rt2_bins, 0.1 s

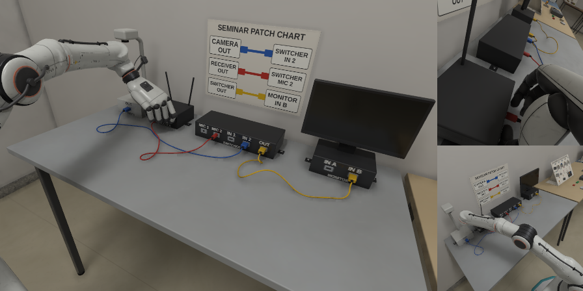R 794 161 24, 21 3 -98, 5 -100 -2, 22, tips 23 36 155, 24 97 156, 8 62 105, -14 57 93, -30 56 84. Base. Camera 155 -515 467, 73 45 -51, 56 -83 6

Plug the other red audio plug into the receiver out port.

0 128 128 130 128 128 128 213 128 128 128 128 128 128 128 128 128 128 128 128 128 128 129 128 128 128
